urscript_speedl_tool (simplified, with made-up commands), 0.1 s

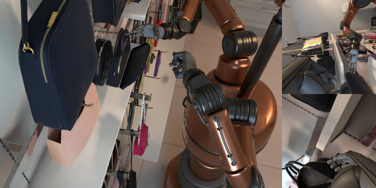R 43 894 883, -26 -41 -88, -96 -1 29, 68, tips 13 -1 104, 18 80 105, 3 80 105, -10 80 102. L 120 798 666, -65 60 47, -33 34 -88, 0, tips 18 -37 68, 15 -40 104, 5 -37 62, -9 -34 55. Camera 2023, 3 82 57, 100 -3 0

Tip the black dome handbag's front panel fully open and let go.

halt
